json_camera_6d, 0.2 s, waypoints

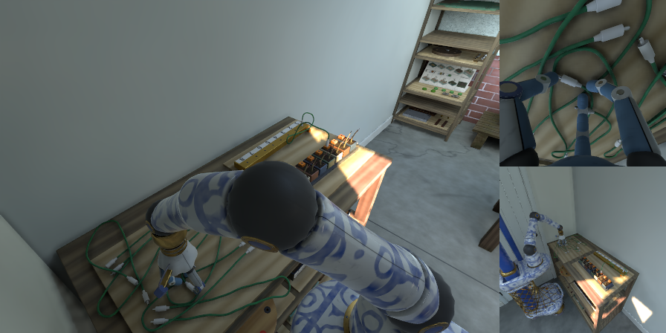R -171 295 707, 0 77 64, -76 -41 50, 36, tips 0 -48 142, 13 7 147, -13 7 146. Base. Camera 1537, -3 -78 -63
{"arm": {"position": [-0.171, 0.295, 0.707], "rotation": [-0.646, 0.493, -0.582, -0.763, -0.414, 0.496], "gripper": 0.036, "thumb": [0.000, -0.048, 0.142], "index": [0.013, 0.007, 0.147], "middle": [-0.013, 0.007, 0.146]}, "base": [0.000, 0.000, 0.000]}

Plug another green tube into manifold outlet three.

{"arm": {"position": [-0.171, 0.295, 0.707], "rotation": [-0.647, 0.492, -0.583, -0.763, -0.414, 0.497], "gripper": 0.037, "thumb": [0.000, -0.047, 0.147], "index": [0.014, 0.007, 0.147], "middle": [-0.013, 0.007, 0.147]}, "base": [0.000, 0.000, 0.000]}
